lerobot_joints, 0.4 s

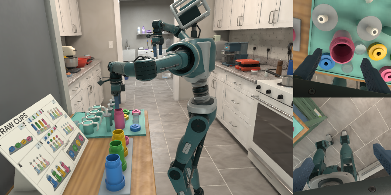R joints 128 46 -92 121 -55 98 -104, 316 -156 371, 0 0 -100, 0 -100 0, 110. L joints 87 80 -93 118 -93 86 63, 370 364 149, 0 0 -100, 42 -91 0, 72. Torso joints 472. Base. Camera -205 1281 522, 38 -87 -30, -92 -39 -3
{"right_j1.pos": 127.6, "right_j2.pos": 46.4, "right_j3.pos": -92.1, "right_j4.pos": 120.7, "right_j5.pos": -54.5, "right_j6.pos": 98.0, "right_j7.pos": -103.5, "right_grip.pos": 100, "left_j1.pos": 87.4, "left_j2.pos": 80.2, "left_j3.pos": -92.9, "left_j4.pos": 117.9, "left_j5.pos": -93.0, "left_j6.pos": 85.6, "left_j7.pos": 62.8, "left_grip.pos": 66, "t1.pos": 471.9, "forward.pos": 0.0, "left.pos": 0.0, "turn_left.pos": 0.0}

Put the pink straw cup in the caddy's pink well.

{"right_j1.pos": 127.6, "right_j2.pos": 46.4, "right_j3.pos": -92.1, "right_j4.pos": 120.7, "right_j5.pos": -54.5, "right_j6.pos": 98.0, "right_j7.pos": -103.5, "right_grip.pos": 100, "left_j1.pos": 86.1, "left_j2.pos": 80.2, "left_j3.pos": -93.6, "left_j4.pos": 117.9, "left_j5.pos": -94.2, "left_j6.pos": 83.7, "left_j7.pos": 62.8, "left_grip.pos": 66, "t1.pos": 471.9, "forward.pos": 0.0, "left.pos": 0.0, "turn_left.pos": 0.0}
